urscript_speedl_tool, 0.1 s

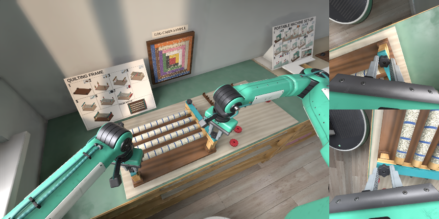R 183 559 350, -1 100 0, -67 -1 75, 27. L -151 558 213, 0 100 0, -99 0 16, 26. Base. Camera 709, -4 75 67, 100 5 0

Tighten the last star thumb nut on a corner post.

speedl(in_tool([0.000, 0.000, 0.000, 0.00, 0.00, 0.00]), a=5) # right
rq_move(167) # right
speedl(in_tool([-0.002, 0.003, 0.002, 0.00, 0.00, 0.00]), a=5) # left
rq_move(168) # left
set_base([0.000, 0.000, 0.00])
